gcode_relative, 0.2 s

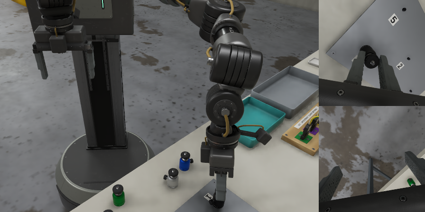R 457 13 218, 0 0 -100, 0 100 0, 110. L 719 376 57, 26 5 -96, 93 -29 23, 24. Camera 1117 202 576, -81 6 -58, 6 100 2

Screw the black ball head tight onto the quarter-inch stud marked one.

T1 G91 G1 X0.1 Y-0.1 Z0.0
T2 G91 G1 X-0.3 Y0.5 Z0.2 A5.5 B2.2 C-23.2 S15.9
